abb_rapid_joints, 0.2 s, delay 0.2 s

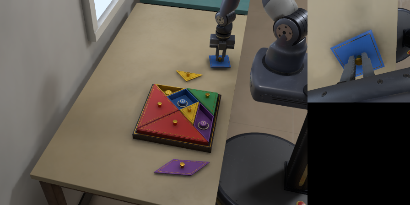R joints 31 51 117 -1 12 53, 323 -158 31, 0 0 -100, -99 -13 0, 16. Torso joints 582. Base. Camera 232 1281 1075, 21 -70 -68, -96 -27 -2
MoveAbsJ [30.9,51.0,116.9,-1.0,12.0,52.9], vmax, fine, tool0;
g_MoveTo 16.2;
Set_torso [582.2];
Set_base [0.0,0.0,0.0];

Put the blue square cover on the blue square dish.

MoveAbsJ [24.7,37.6,119.8,-0.7,22.4,55.7], vmax, fine, tool0;
g_MoveTo 0.0;
Set_base [0.1,0.0,0.0];
